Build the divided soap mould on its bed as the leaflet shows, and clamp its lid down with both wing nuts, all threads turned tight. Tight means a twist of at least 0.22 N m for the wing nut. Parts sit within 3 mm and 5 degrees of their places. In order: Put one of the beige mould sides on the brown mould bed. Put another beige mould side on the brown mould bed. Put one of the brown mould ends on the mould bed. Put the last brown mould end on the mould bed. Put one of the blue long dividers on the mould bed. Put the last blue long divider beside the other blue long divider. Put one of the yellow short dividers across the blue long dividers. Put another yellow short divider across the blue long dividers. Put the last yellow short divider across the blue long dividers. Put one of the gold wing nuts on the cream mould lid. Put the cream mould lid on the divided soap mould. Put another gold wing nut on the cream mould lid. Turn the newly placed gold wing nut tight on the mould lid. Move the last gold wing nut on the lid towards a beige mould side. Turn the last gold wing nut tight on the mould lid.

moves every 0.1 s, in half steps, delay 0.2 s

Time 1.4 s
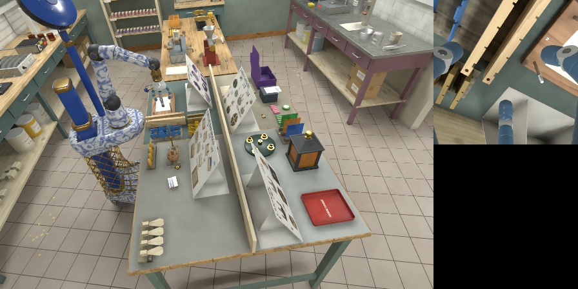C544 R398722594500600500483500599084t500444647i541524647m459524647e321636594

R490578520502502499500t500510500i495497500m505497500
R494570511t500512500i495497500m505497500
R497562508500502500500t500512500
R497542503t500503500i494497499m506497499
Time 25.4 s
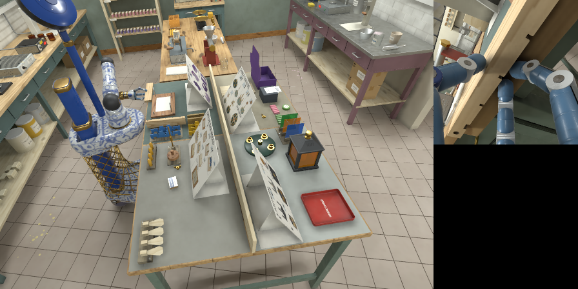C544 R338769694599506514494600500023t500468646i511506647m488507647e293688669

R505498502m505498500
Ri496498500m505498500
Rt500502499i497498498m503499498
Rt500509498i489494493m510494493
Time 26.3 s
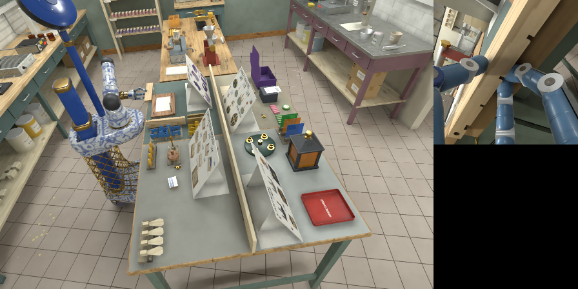C544 R338768694599505513495600500011t500472646i505502646m494502645e294688669

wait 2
R510472502499500516500
R514446502496500535500
R523434502494500549500
R524436504491500557500
R524438504491500561500
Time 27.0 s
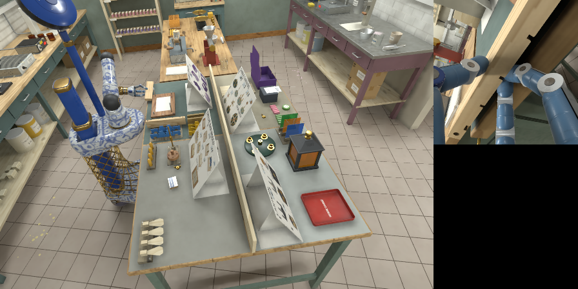C544 R340762694597522513478597498011t500472646i505503646m494503646e298677664

R523440502492500563500
R525442502491502561500
R526444503491502561500
R527446505492500563500i481489486
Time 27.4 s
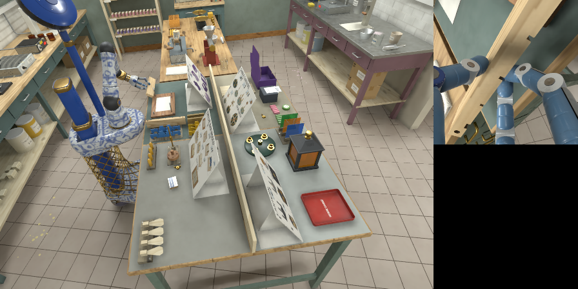C544 R344751694577563510437577492011t500472646i505502646m494503646e315651642

R529446506493500561500
R529446506493500561500
R529448506491500561500
R529452504492500559500
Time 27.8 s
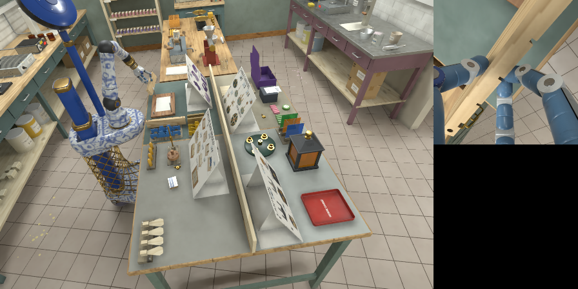C544 R349740695541591505410541488011t500472646i504503645m494502646e324642623

R524462504493500552500
R512476503495500533500
hold
hold
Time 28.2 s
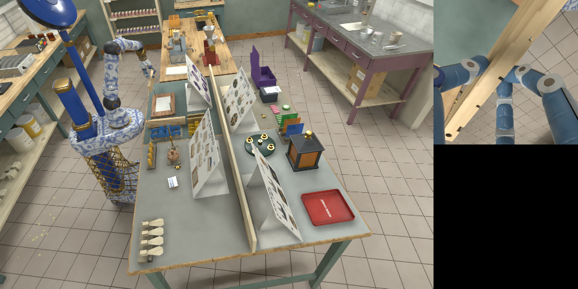C544 R353731696503600501401503487011t500472646i504503645m494502646e333643620

R500500500
R502498499500502500500
R503486492500514500500
R506476484500530500500
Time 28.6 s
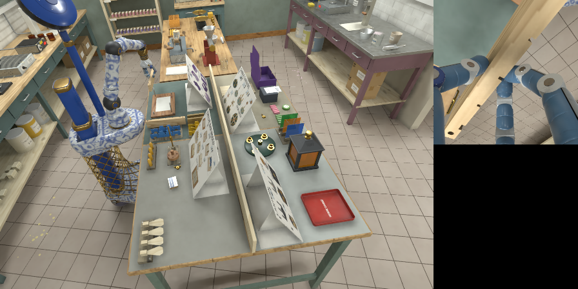C544 R353731696500600500401500487011t500471646i504502645m494502646e335643621

R510480478500546500500
R512490473500558500500
R513494470500564500500
R512494468501566502500
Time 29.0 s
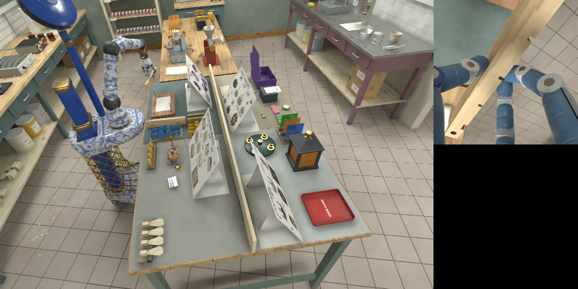C544 R355728692500600501401500514011t500472646i504502645m494502646e333642618

R512496468501566502500
R513496470498566501500
R514498469498566501500
R514498469500566500500
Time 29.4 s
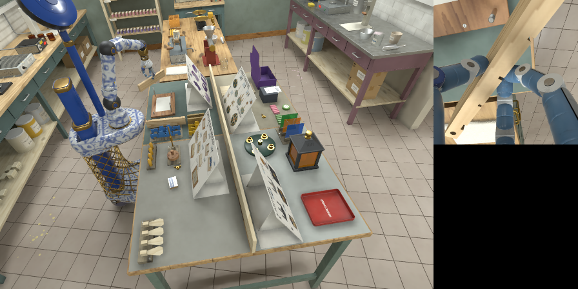C544 R357727686500600501419499559011t500472646i504502645m494502646e329640613

R512496468500566500500
R512496468498564501500
R513496467499564503500
R514496469501566502500
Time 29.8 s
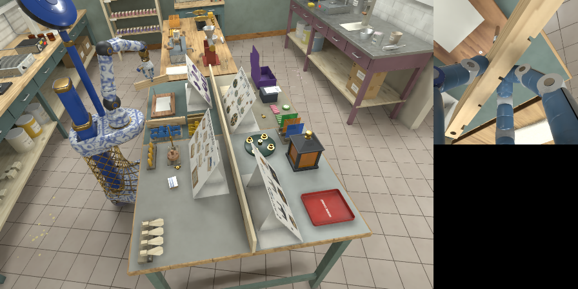C544 R360727679500600501458499591011t500472646i504502645m494502646e326639610

R513496470500566500500
R513498470498564501500
R513498470498564501500
R513496467498566501500
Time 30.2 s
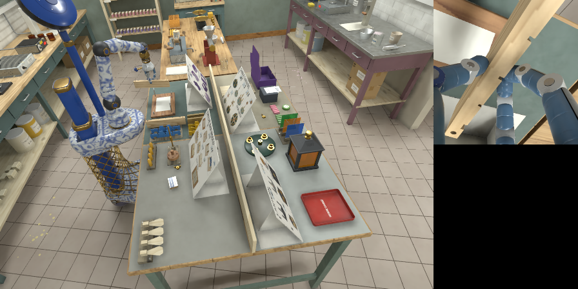C544 R363726672500600502506498600011t500472646i504502645m494502646e324638606

R512496468500566500500
R513496470501566502500
R514498469499566503500
R514498469498566501500
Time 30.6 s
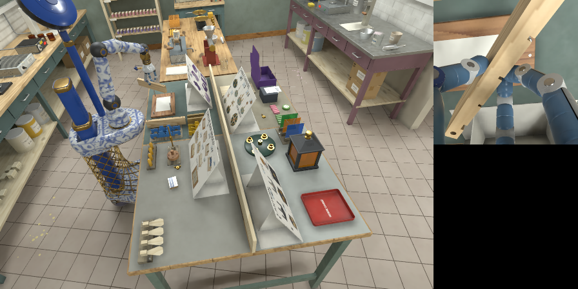C544 R365726666500600502552498585011t500472646i504502645m494502646e321637603

R512500468498566501500
R512502468500564500500
R513506470500560500500
R511510475499552503500
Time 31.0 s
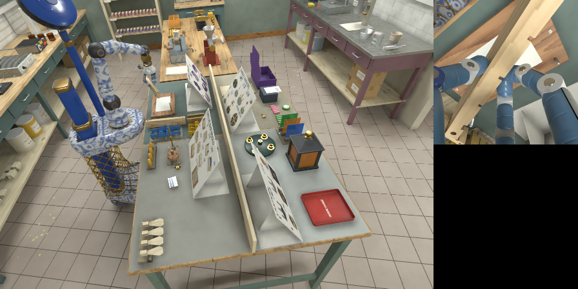C544 R368726659499600502587500549011t500472646i504502645m494502646e319636600

R507508486499532503500
hold
hold
R495502480499502498500
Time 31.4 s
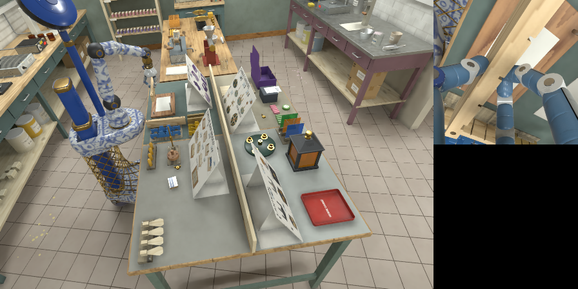C544 R370728655499600502598501520011t500472646i504502645m494502646e319636599

R493506461499504498500
R491506456499504498500
R491504462499502498500
R496502478
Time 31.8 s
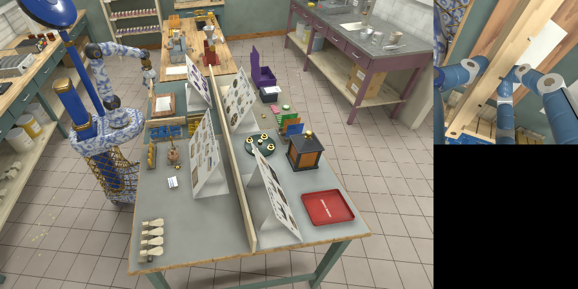C544 R369729650500600502598500518011t500472646i504502646m494502646e316636597

hold
hold
hold
hold
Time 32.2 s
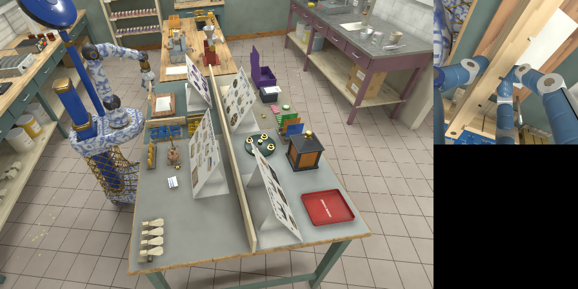C544 R369730646501600502598499518011t500472646i504502646m494502646e313636594

R501502502500502500500
R501504502
R500506500
R499506498
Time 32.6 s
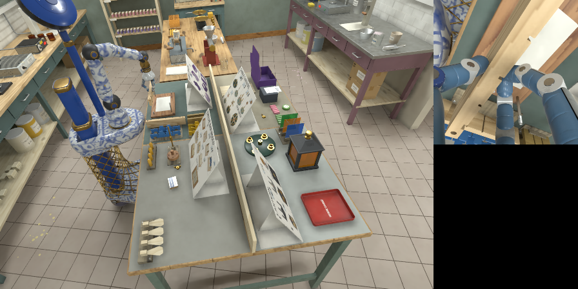C544 R369730646501600502599499517011t500472646i504502645m494502646e313636595

R499506498
R500504500
hold
hold
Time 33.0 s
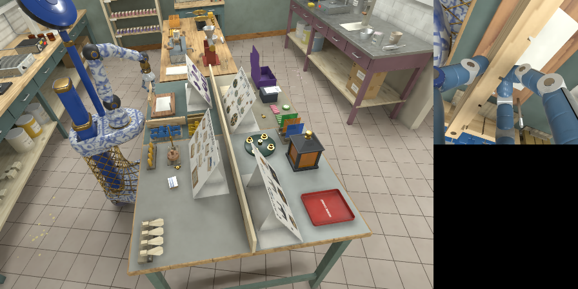C544 R369732646501600501599499517011t500472646i504502646m494502646e314636595

hold
R500504500
R500512500
R499516498
R499514498
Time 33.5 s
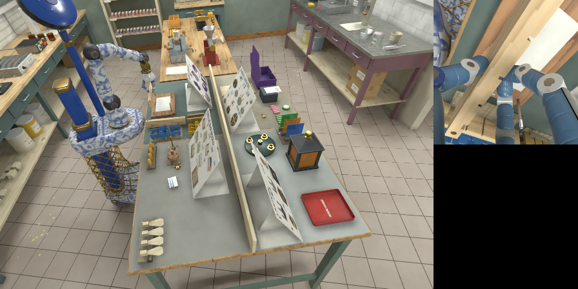C544 R369733646501600502599499517011t500472646i504502645m494502646e314636595

R502508499
hold
R500500500
R497500499
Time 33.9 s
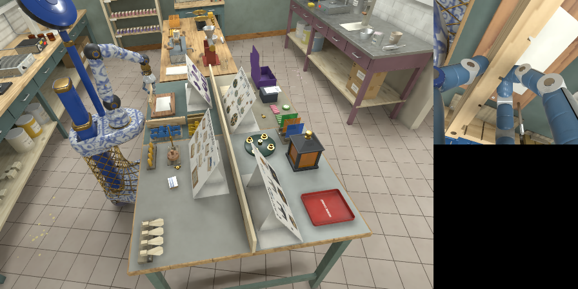C544 R369736646501600501599499517011t500472646i504502646m494502646e315636596

R498502501
hold
R500500500
R499500498
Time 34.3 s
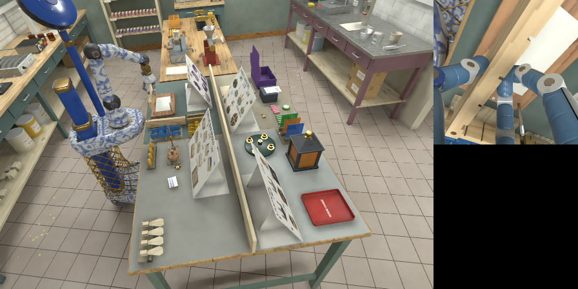C544 R369736646501600501599499517011t500472646i504502646m494502646e315636596

R500502500
hold
R500500500
hold
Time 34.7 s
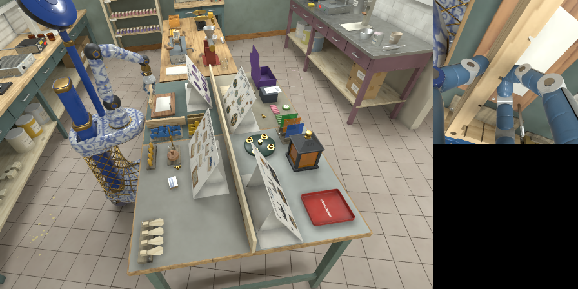C544 R369737646501600501599499517011t500472646i504502646m494502646e315636596

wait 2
R500502500497500499500
R501506502493498499500
R501508502491498500500
R501508502491500500500
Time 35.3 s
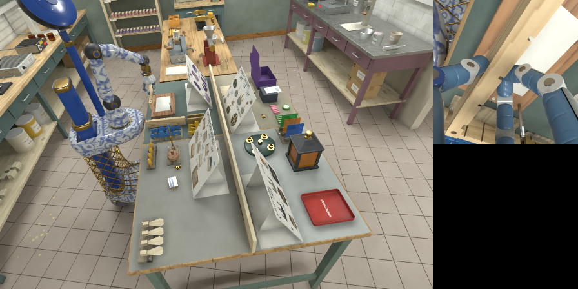C544 R369737646501600500598499517011t500472646i504502645m494502646e316636597

R500510500
R500510500497500499500
R500510500
R498510501
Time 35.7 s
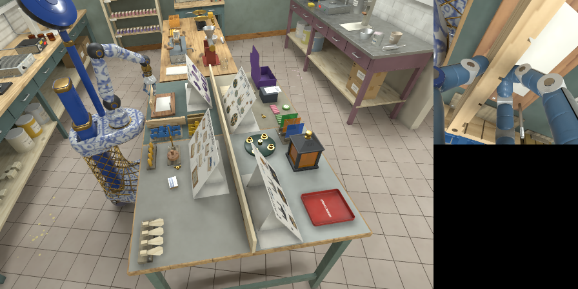C544 R369740646502600495598499518011t500472646i504502645m494502646e319636599

R498510501
R500510500
R500510500
R500508500
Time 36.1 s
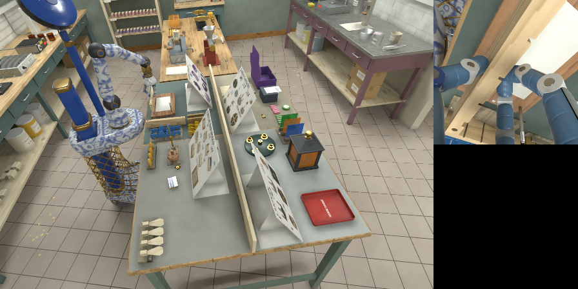C544 R369742646502600494598499518011t500472646i504502645m494502646e320636600

R500508500
R500510500
R500510500
R500510500
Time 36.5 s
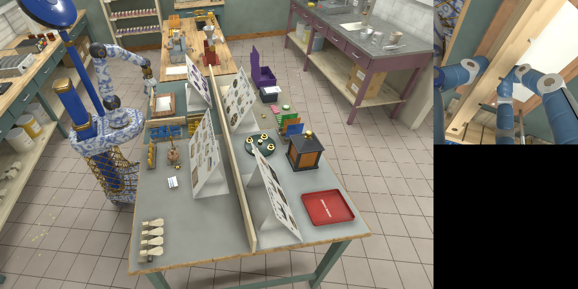C544 R369745646502600495598499518011t500472646i504502645m494502646e321637601

R500510500
R500510500
R500510500
R498510501
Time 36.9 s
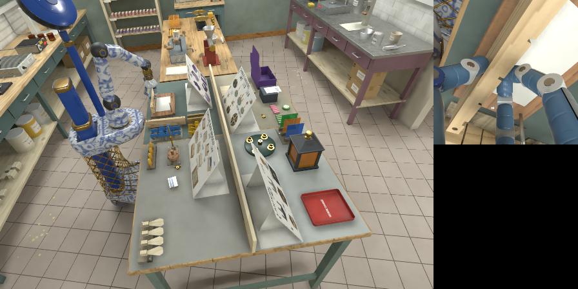C544 R369747646502600495598499518011t500472646i504502645m494502646e322637602

R498510501501500502500
R499508498504500500500
R499508498507500501500
R499510498507500501500
